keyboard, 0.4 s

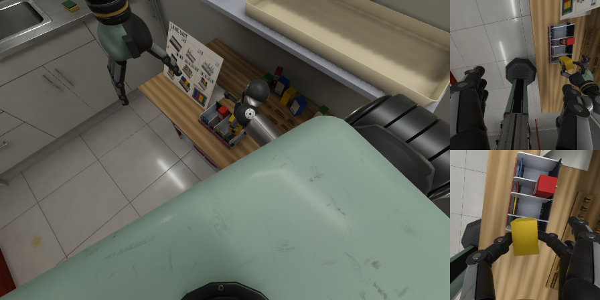R 50 631 426, -22 95 21, 50 -7 86, 36, tips 0 -27 145, 23 77 145, 0 26 146, -23 78 145. L -190 316 328, 0 100 0, 86 0 52, 126, tips 0 76 145, 23 -74 147, 0 -74 147, -23 -74 147. Base. Head -31 66. Camera 819, 0 91 40, 100 0 0

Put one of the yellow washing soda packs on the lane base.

R> a18 r3 w53 k3 e12 j1 x15
